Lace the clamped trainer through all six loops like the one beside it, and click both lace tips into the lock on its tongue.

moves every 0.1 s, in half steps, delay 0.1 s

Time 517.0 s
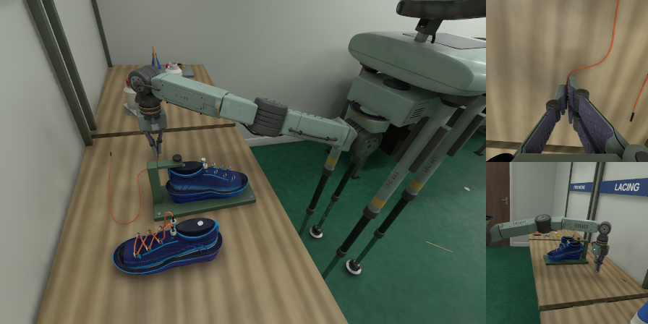C539 R441626416500600500408500460002e526574396

B490510499
hold
hold
hold
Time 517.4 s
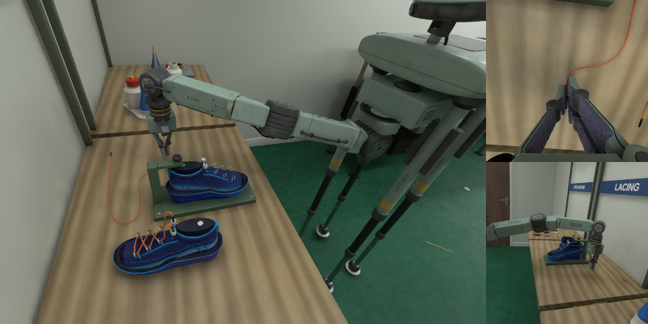C539 R446626415500600500408500460002e534574394

hold
hold
hold
R523496494500538500500
R547490485500576500500
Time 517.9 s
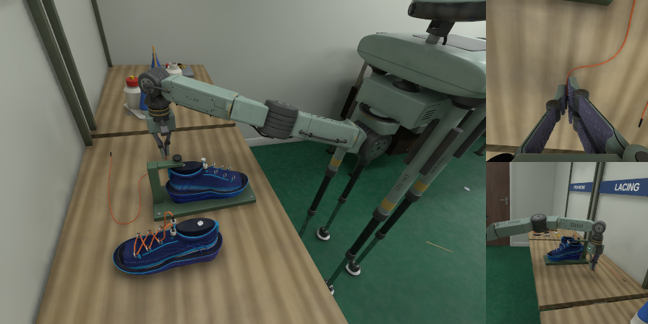C539 R445626415500600500408500460002e533574395

R558486480500590500500
R559488484500594498500
R557490486502592498500
R559488486502592498500
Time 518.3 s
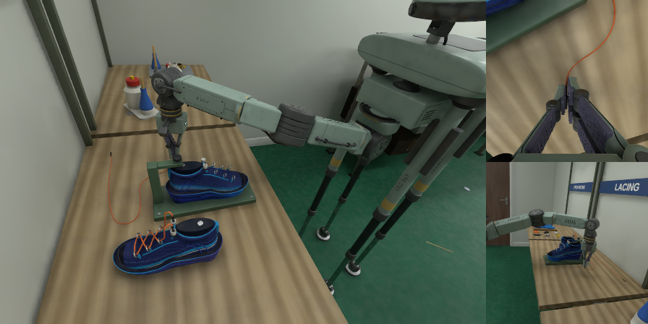C539 R457624412499600499402499520002e541569379

R559488486500592498500
R557490490500592498500
R557492492500592498500
R559492492500592498500
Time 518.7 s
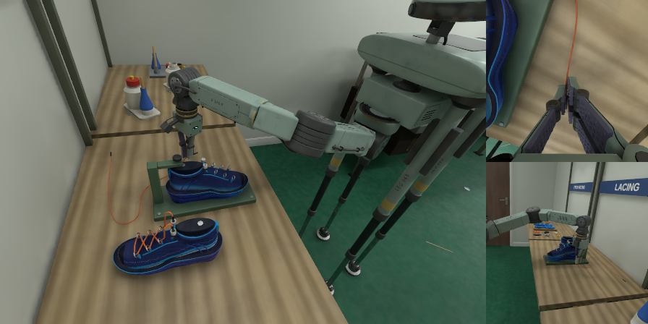C539 R469621410499600500437500578002e549567367

R559492492500592498500
R560492494500590498500
R560494496500592498500
R560492496500592498500
